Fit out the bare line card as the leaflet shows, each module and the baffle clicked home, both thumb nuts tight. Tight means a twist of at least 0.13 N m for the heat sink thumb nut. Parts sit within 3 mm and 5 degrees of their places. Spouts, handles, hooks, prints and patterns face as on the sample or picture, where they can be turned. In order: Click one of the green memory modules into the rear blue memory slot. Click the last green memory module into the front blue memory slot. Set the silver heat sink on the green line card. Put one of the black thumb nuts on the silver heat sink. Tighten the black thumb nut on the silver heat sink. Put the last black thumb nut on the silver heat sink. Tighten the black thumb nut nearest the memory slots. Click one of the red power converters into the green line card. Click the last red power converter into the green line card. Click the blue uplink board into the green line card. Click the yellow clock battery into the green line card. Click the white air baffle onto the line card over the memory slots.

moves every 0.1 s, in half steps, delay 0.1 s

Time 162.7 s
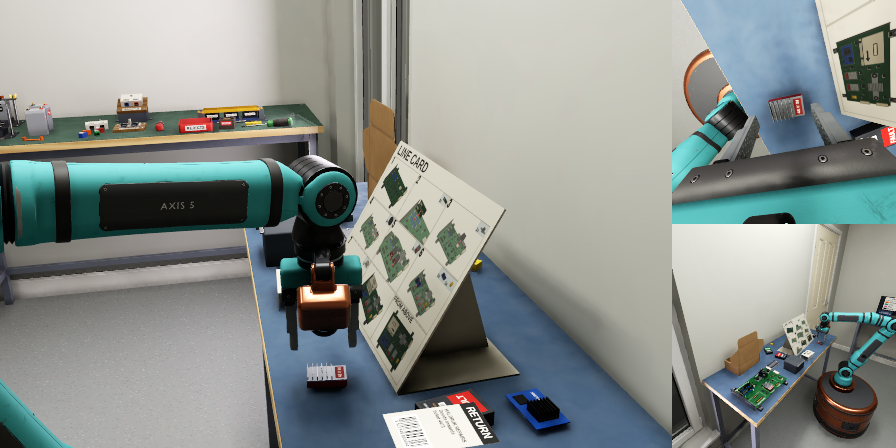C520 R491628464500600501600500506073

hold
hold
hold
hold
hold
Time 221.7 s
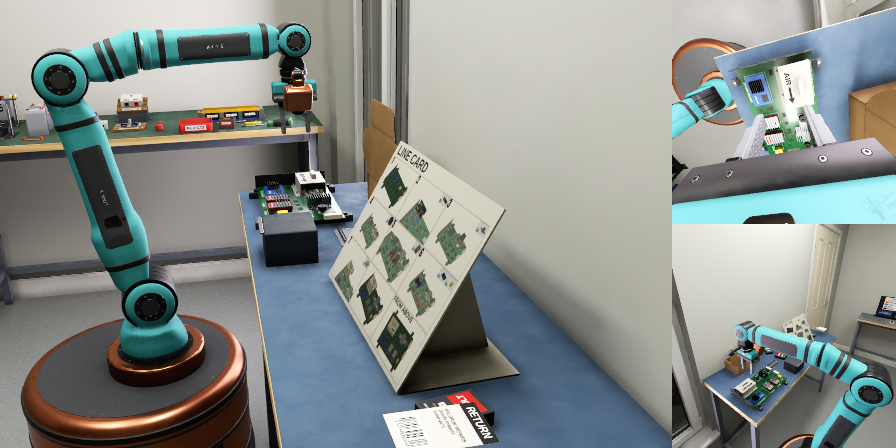C520 R468596683500600500598500519053

done
